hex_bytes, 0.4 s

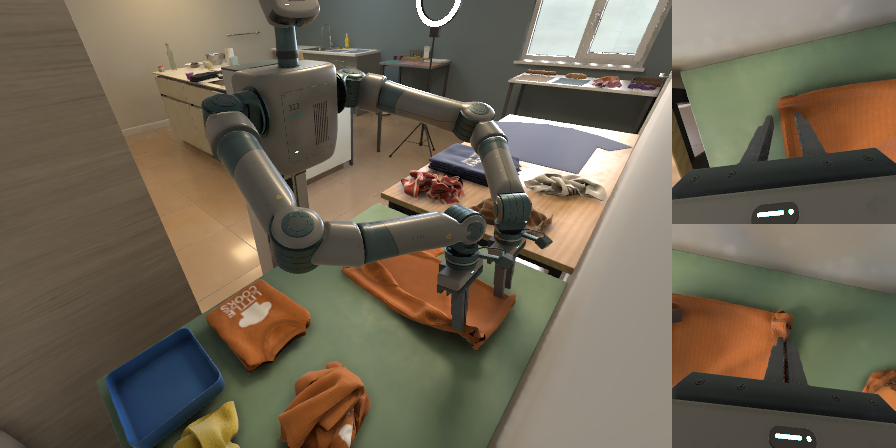R 270 626 467, 9 97 -21, -70 -9 -71, 4. L 453 675 620, 12 99 -11, -73 1 -68, 40. Base. Camera 699, -2 57 82, 100 4 0

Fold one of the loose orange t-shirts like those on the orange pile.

800800800800800800FF880B7F986F800800800B08800800800
